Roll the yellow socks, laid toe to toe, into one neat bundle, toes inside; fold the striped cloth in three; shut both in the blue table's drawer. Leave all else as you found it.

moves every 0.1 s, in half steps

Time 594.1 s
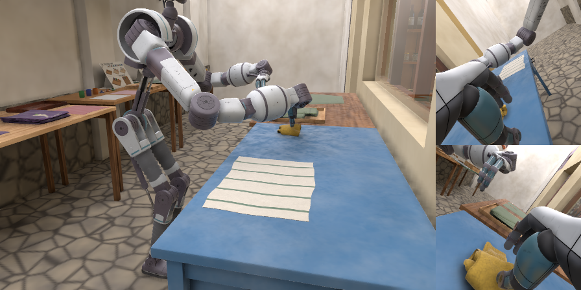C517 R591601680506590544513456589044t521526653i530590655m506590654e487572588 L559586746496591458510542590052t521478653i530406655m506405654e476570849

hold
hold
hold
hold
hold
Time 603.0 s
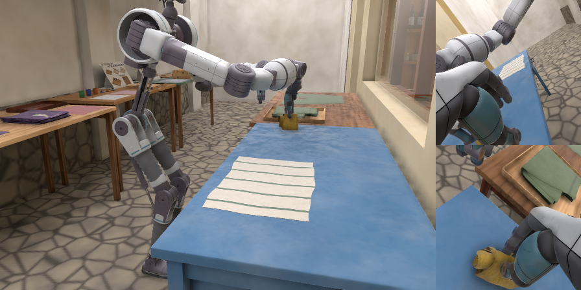C517 R594603711496594467510533594009t521542652i530569654m506572654e523546621 L559586746495591458510542590052t521478653i530406655m506405654e476570849

R508546554452500505500t502512497e548452624
R506550544453498504500e540448620
R506544531461498502500e527460609
R502528514478500502500t502506498i500498499m500501500e511484563
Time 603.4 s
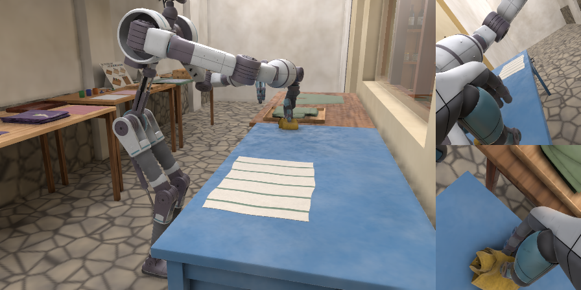C517 R596613720493577437508563577008t521542653i530569654m506571653e531538646 L559586746496591458510542590052t521478653i530406655m506405654e476570849

R499506498492500500500t501496500i500509500m500509501
R499496488t501489500i500516500m500514501
R499492488t500488501i500516501m500513501
R499494490t500490501i500513501m500510501
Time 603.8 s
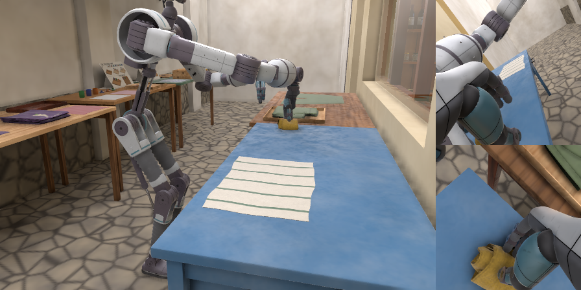C517 R595612718493577436508564576034t521531653i530585655m506585654e532536647 L559586745496591458510542590052t521478653i530406655m506405654e476570849

R500490494t500499501i499505501m500504501
R503472510t500499500i499505500m500505501
R504452524504502499500t500496499i499507499m500509500
R506436521519508495500t500492500i500507500m500509500
